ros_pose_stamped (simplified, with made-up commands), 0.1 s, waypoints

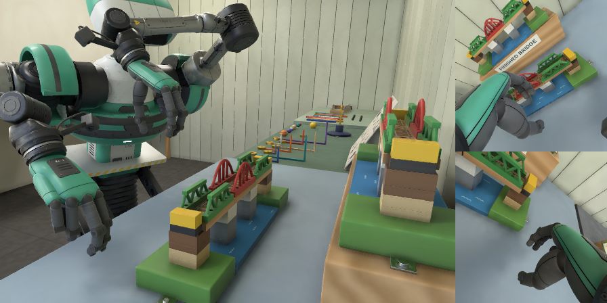R 472 -287 68, 1 0 -100, 98 20 1, 50, tips 15 14 125, 24 80 125, 6 79 125, -10 40 66, -22 39 60. L 406 -105 218, 2 0 -100, -92 -39 -2, 50, tips 15 -14 124, 24 -79 126, 6 -79 125, -10 -41 66, -21 -40 59. Base. Camera 972 -464 331, -69 68 -23, 70 72 2
right_pose: {position: {x: 0.4720, y: -0.2874, z: 0.0676}, orientation: {x: 0.631, y: 0.776, z: 0.003, w: 0.003}}
right_gripper: {position: 0.0500}
right_thumb: {thumb_x: 0.0149, thumb_y: 0.0144, thumb_z: 0.1246}
right_index: {index_x: 0.0238, index_y: 0.0795, index_z: 0.1254}
right_middle: {middle_x: 0.0065, middle_y: 0.0792, middle_z: 0.1252}
right_ring: {ring_x: -0.0099, ring_y: 0.0400, ring_z: 0.0661}
right_little: {little_x: -0.0217, little_y: 0.0392, little_z: 0.0601}
left_pose: {position: {x: 0.4061, y: -0.1049, z: 0.2175}, orientation: {x: -0.833, y: 0.554, z: -0.007, w: 0.005}}
left_gripper: {position: 0.0499}
left_thumb: {thumb_x: 0.0150, thumb_y: -0.0145, thumb_z: 0.1243}
left_index: {index_x: 0.0237, index_y: -0.0794, index_z: 0.1256}
left_middle: {middle_x: 0.0061, middle_y: -0.0793, middle_z: 0.1254}
left_ring: {ring_x: -0.0098, ring_y: -0.0406, ring_z: 0.0663}
left_little: {little_x: -0.0212, little_y: -0.0395, little_z: 0.0592}
base: {forward: 0.0000, left: 0.0000, turn_left: 0.000}

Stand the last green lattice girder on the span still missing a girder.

finished: true
